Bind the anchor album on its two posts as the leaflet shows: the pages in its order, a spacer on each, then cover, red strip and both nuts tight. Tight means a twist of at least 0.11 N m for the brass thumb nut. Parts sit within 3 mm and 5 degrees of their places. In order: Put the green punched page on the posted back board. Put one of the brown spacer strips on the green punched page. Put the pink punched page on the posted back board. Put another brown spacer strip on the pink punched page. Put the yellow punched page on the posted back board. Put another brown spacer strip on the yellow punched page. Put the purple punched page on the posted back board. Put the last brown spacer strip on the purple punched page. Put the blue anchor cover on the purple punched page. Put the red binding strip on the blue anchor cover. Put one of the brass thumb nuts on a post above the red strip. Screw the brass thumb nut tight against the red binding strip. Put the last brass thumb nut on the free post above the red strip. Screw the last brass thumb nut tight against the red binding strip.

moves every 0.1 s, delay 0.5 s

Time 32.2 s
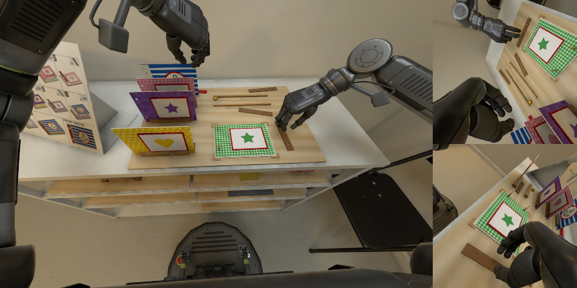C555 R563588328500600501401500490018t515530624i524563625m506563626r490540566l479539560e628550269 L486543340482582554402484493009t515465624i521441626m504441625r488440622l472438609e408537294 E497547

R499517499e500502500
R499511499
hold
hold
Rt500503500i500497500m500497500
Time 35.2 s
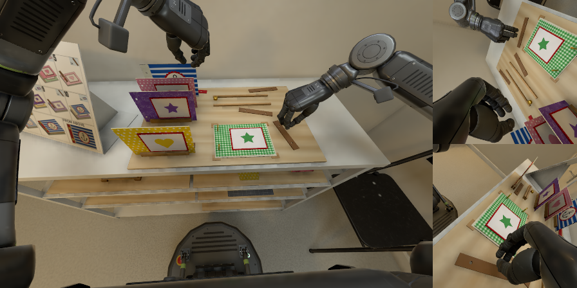C555 R563586328500600500401500489000t516540623i523554625m506554625r490541561l479540555e628549270 L486543340482582554402484493009t515465624i521441626m504441625r488440622l472438609e408537294 E497547

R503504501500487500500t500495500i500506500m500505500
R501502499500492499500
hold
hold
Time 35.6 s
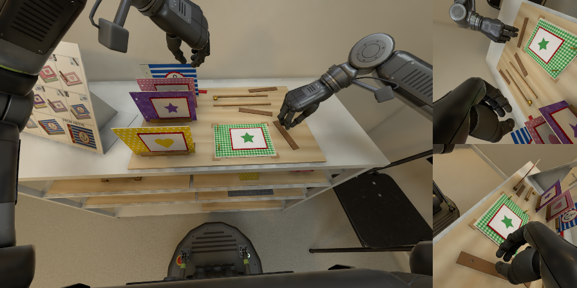C555 R564587328500600500401500484006t515536624i523557625m506558625r490540566l478539559e628549271 L486543340482582554402484493009t515465624i521441626m504441625r488440622l472438609e408537294 E497547

R500499499500500500500
hold
hold
R499508499
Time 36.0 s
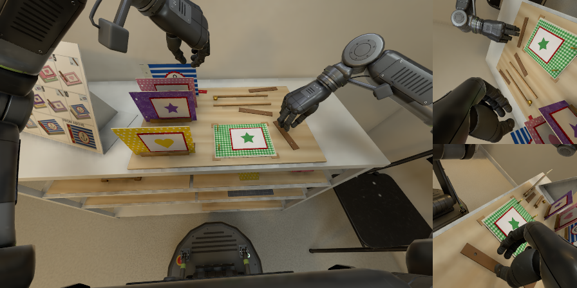C555 R565588329500600500405500470016t515531625i523562625m506562625r490540566l478539559e625550274 L486543340482582554402484493009t515465624i521441626m504441625r488440622l472438609e408537294 E497547

R499518499
R500520499e500504500
R500515499e500501500
R499507499
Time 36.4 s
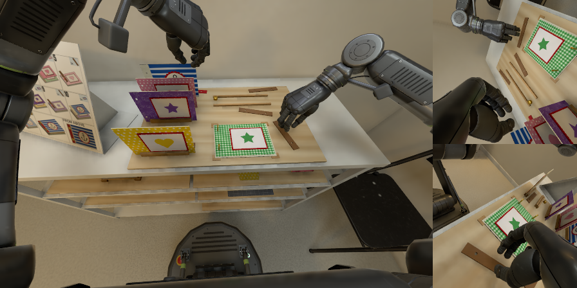C555 R565588329500600500405500469017t515531624i523563625m506563625r490540566l478539559e625550274 L486543340482582554402484493009t515465624i521441626m504441625r488440622l472438609e408537294 E497547

hold
hold
Rt500504500i500497500m500498500
R499500499500499500500t500506500i500495500m500495500
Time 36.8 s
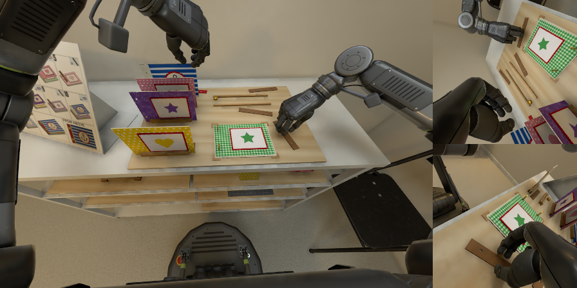C555 R565595329500600500405500469017t515531624i523563625m506563625r490540566l478539559e626552274 L486543340482582554402484493009t515465624i521441626m504441625r488440622l472438609e408537294 E497547

Ri500495500
Rt500502499m501500500
Rt500507498i500497499m500498499
Rt501510497i499496499m500497499r500500497l501501498
hold
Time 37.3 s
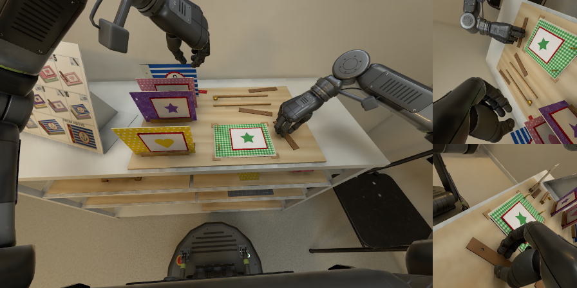C555 R565596329500600500405500469017t515531625i523563625m506563625r490540566l478539559e626552273 L486543340482582554402484493009t515465624i521441626m504441625r488440622l472438609e408537294 E497547

Rl501501497
Rr500500497
Ri500498499l500500498
Rr500500497l500500498
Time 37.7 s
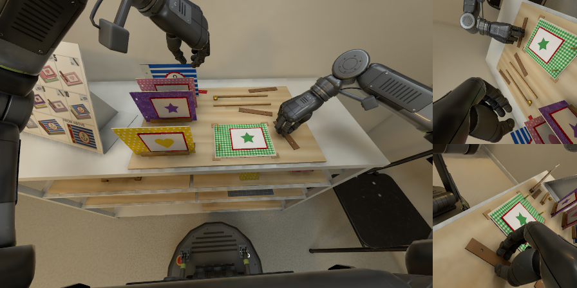C555 R565596329500600500405500469011t515533625i524559626m507560625r490540566l478539559e626552274 L486543340482582554402484493009t515465624i521441626m504441625r488440622l472438609e409537294 E497547

hold
R500497499r500501497l500500498
R500490499
R500481499
R499473499r499501499l500501499
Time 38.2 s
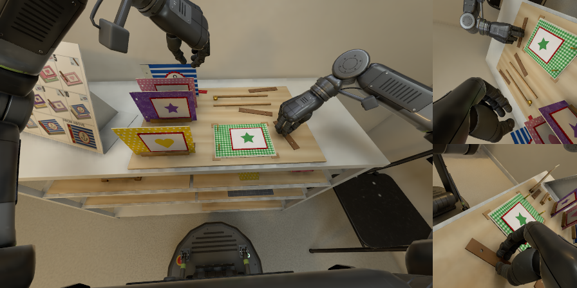C555 R565596329500600500405500469007t515536624i523556625m506559625r490540561l479540555e626552274 L486543340482582554402484493009t515465624i521441626m504441625r488440622l472438609e409537294 E497547

R499475499
R499486499
hold
hold
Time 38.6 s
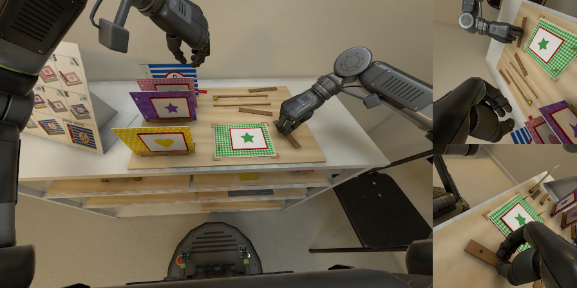C555 R565594329500600500405500469007t515536624i523556625m507560626r490541558l479540553e626551274 L486543340482582554402484493009t515465624i521441626m504441625r488440622l472438609e408537294 E497547

hold
hold
R484495497500503500500
R469491496500505500500
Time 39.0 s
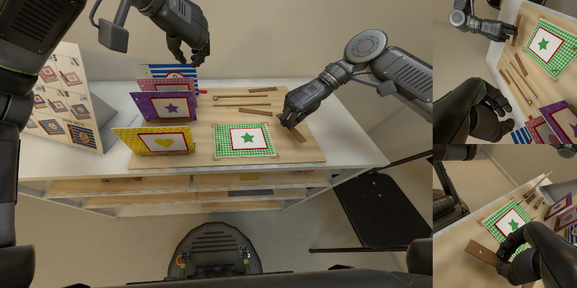C555 R565587329500600500405500469007t515537624i523556625m507560626r490542558l478541553e625549274 L486543340482582554402484493009t515465624i521441626m504441625r488440622l472438609e409537294 E497547

R453486494501507500500e491493512
R445484493501508500500e487492517
R440485492501509501500e483491520
R441489492500510501500e480492522
R440493492500510501500e477492523
